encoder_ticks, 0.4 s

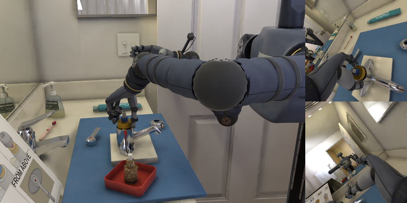R joints 6 14 19 141 43 -53 64, 494 -227 290, 62 78 -5, 75 -58 31, 96, tips 15 -12 123, 21 106 124, 4 106 125, -13 107 122, -28 104 102. L joints 93 32 -94 101 71 -56 38, 563 27 115, -1 0 -100, -79 61 1, 57, tips 15 -11 124, 24 -83 125, 6 -83 125, -10 -40 66, -21 -39 59. Torso joints 622. Base. Camera 493 870 453, -2 -95 -31, -100 3 -1
2120,2211,2259,3651,2542,1446,2772,96,15,-12,123,21,106,124,4,106,125,-13,107,122,-28,104,102,3111,2412,974,3194,2855,1406,2481,57,15,-11,124,24,-83,125,6,-83,125,-10,-40,66,-21,-39,59,622,0,0,2048

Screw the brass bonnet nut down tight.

2112,2210,2259,3649,2544,1454,2765,96,15,-12,123,21,106,124,4,106,125,-13,107,122,-28,104,102,3123,2294,958,3201,2691,1091,3075,57,15,-11,124,24,-83,125,7,-83,125,-10,-40,66,-21,-39,59,626,0,0,2048
